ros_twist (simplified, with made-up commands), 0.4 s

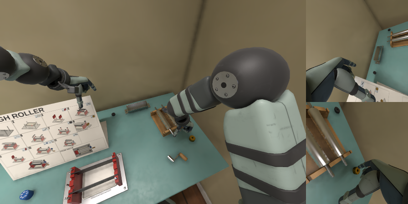R 433 -160 942, -27 14 -95, 44 -86 -25, 61, tips 13 -10 103, 13 89 104, 5 37 62, -8 34 55. L 474 255 1171, 1 0 -100, -98 18 -1, 61, tips 13 11 103, 13 -89 104, 5 -36 63, -8 -34 55. Base. Camera 137 -1 1481, 70 -1 -72, -2 -100 0

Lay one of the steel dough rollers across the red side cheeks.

right_twist: {linear: {x: -0.001, y: 0.001, z: 0.001}, angular: {x: 0.00, y: 0.00, z: 0.00}}
right_gripper: {position: 0.061}
right_thumb: {thumb_x: 0.000, thumb_y: 0.000, thumb_z: 0.000}
right_index: {index_x: 0.000, index_y: 0.000, index_z: 0.000}
right_middle: {middle_x: 0.000, middle_y: 0.000, middle_z: 0.000}
right_ring: {ring_x: 0.000, ring_y: 0.000, ring_z: 0.000}
left_twist: {linear: {x: -0.001, y: 0.000, z: 0.000}, angular: {x: 0.00, y: 0.00, z: 0.00}}
left_gripper: {position: 0.061}
left_thumb: {thumb_x: 0.000, thumb_y: 0.000, thumb_z: 0.000}
left_index: {index_x: 0.000, index_y: 0.000, index_z: 0.000}
left_middle: {middle_x: 0.000, middle_y: 0.000, middle_z: 0.000}
left_ring: {ring_x: 0.000, ring_y: 0.000, ring_z: 0.000}
cmd_vel: {linear: {x: 0.008, y: 0.000}, angular: {z: -0.090}}
